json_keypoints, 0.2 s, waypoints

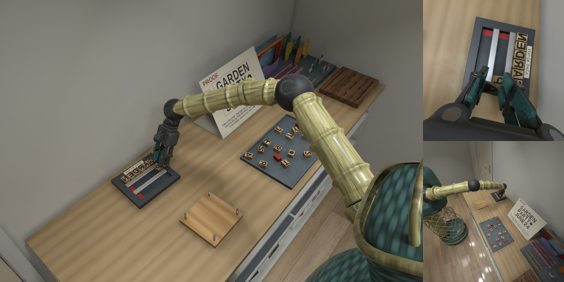R 942 -179 96, 2 39 -92, 100 -8 -2, 31. Base. Camera 124 343 1149, 50 -50 -71, -70 -71 1
{"arm": {"points": [939.9, -226.0, 206.0, 916.5, -176.8, 96.1, 967.3, -180.8, 95.3]}, "base": [0.0, 0.0, 0.000]}

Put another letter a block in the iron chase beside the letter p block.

{"arm": {"points": [958.6, -188.2, 192.6, 935.6, -138.0, 83.8, 978.8, -137.4, 83.5]}, "base": [0.2, 0.1, 0.000]}
